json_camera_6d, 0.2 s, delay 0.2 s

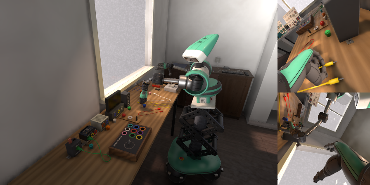R 197 -266 1691, -99 16 -3, 4 6 -100, 96, tips 15 -12 123, 21 106 124, 4 106 125, -13 107 122, -28 104 102. L 25 115 1563, -9 90 43, 20 -40 89, 0, tips 18 -38 106, 20 -54 107, 6 -44 72, -10 -40 64, -21 -39 57. Base. Camera 746, 0 -91 -41
{"right": {"position": [0.197, -0.266, 1.691], "rotation": [0.157, 0.985, 0.067, 0.040, 0.062, -0.997], "gripper": 0.096, "thumb": [0.015, -0.012, 0.123], "index": [0.021, 0.106, 0.124], "middle": [0.004, 0.106, 0.125], "ring": [-0.013, 0.107, 0.122], "little": [-0.028, 0.104, 0.102]}, "left": {"position": [0.025, 0.115, 1.563], "rotation": [-0.976, -0.166, 0.141, 0.198, -0.402, 0.894], "gripper": 0.000, "thumb": [0.018, -0.038, 0.106], "index": [0.020, -0.054, 0.107], "middle": [0.006, -0.044, 0.072], "ring": [-0.010, -0.040, 0.064], "little": [-0.021, -0.039, 0.057]}, "base": [0.000, 0.000, 0.000]}

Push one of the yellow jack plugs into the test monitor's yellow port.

{"right": {"position": [0.198, -0.266, 1.691], "rotation": [0.156, 0.985, 0.068, 0.041, 0.062, -0.997], "gripper": 0.096, "thumb": [0.015, -0.012, 0.123], "index": [0.021, 0.106, 0.124], "middle": [0.004, 0.106, 0.125], "ring": [-0.013, 0.107, 0.122], "little": [-0.028, 0.104, 0.102]}, "left": {"position": [0.016, 0.067, 1.513], "rotation": [-0.970, -0.170, 0.171, 0.229, -0.424, 0.876], "gripper": 0.000, "thumb": [0.018, -0.042, 0.104], "index": [0.020, -0.049, 0.105], "middle": [0.006, -0.044, 0.067], "ring": [-0.010, -0.040, 0.059], "little": [-0.020, -0.039, 0.054]}, "base": [0.000, 0.000, 0.000]}
